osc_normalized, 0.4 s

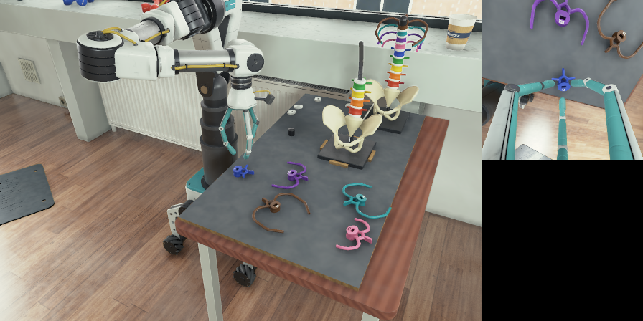R 312 -328 830, 4 -11 -99, -19 -98 10, 41, tips 0 -27 200, 23 13 200, -23 13 200. Base. Camera 816 -1170 1451, -43 71 -55, 87 50 -4

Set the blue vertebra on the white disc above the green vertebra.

[-0.045, -0.056, -0.127, -0.017, -0.009, -0.014, 0.54, 0.000, 0.000, 0.000, 0.000, 0.000, 0.000, 0.000, 0.000, 0.000, 0.000, 0.000, 0.000]
